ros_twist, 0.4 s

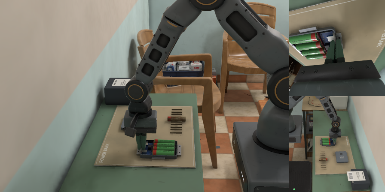R 457 -79 32, 0 0 -100, 100 0 0, 1. Base. Camera 332 907 620, 10 -91 -40, -99 -10 -4

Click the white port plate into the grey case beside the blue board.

twist: {linear: {x: 0.000, y: 0.000, z: -0.009}, angular: {x: 0.00, y: 0.00, z: 0.00}}
gripper: {position: 0.011}
cmd_vel: {linear: {x: 0.000, y: 0.000}, angular: {z: 0.000}}
